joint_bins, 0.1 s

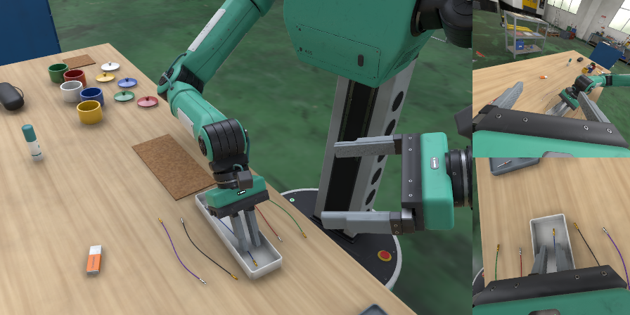R joints 49 10 -64 91 -128 72 -8, 571 126 820, 15 49 -86, 96 -28 0, 16. L joints 38 60 -20 102 -62 60 -38, 617 305 1111, 39 -86 -32, -88 -45 13, 110. Torso joints 623. Camera 981 473 1435, -58 -55 -60, -69 72 1

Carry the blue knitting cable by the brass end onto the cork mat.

130 125 128 123 128 127 127 37 128 128 128 128 128 128 128 255 128
